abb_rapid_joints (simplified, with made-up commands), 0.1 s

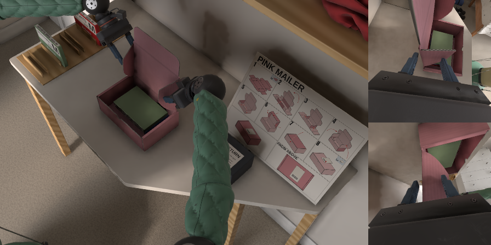R joints 112 40 -112 92 -35 54 -62, 842 -70 176, -5 70 -71, -100 -6 0, 57. L joints 94 51 -85 97 124 -63 -46, 828 157 177, 4 -71 -71, -100 -6 0, 56. Torso joints 450. Base. Camera 347 -704 1185, 36 43 -82, 76 -65 0
T_ROB_R: MoveAbsJ [112.2,39.6,-112.5,92.0,-34.6,53.8,-61.6], v10, fine, tool0;
T_ROB_R: g_MoveTo 56.7;
T_ROB_L: MoveAbsJ [93.8,50.6,-85.4,96.8,123.7,-63.1,-45.7], v10, fine, tool0;
T_ROB_L: g_MoveTo 55.9;
Set_torso [449.6];
Set_base [0.0,0.0,0.0];

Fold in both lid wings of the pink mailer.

T_ROB_R: MoveAbsJ [112.1,39.2,-112.4,91.9,-34.6,53.5,-61.3], v50, fine, tool0;
T_ROB_R: g_MoveTo 56.6;
T_ROB_L: MoveAbsJ [93.8,50.2,-85.3,96.7,123.5,-62.8,-45.3], v50, fine, tool0;
T_ROB_L: g_MoveTo 55.8;
